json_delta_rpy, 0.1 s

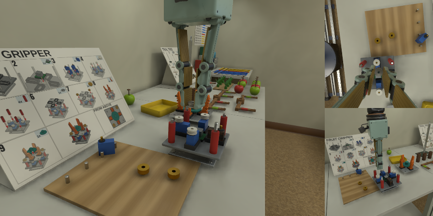R 699 -319 164, -2 0 -100, 79 -61 -2, 22. Base. Camera 758 120 278, 3 -95 -31, -100 -3 2

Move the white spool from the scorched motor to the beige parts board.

{"arm": {"position": {"x": 23.1, "y": 2.5, "z": -6.1}, "rotation": {"roll": -0.1, "pitch": 0.0, "yaw": -3.4}, "grip": 0.00}}
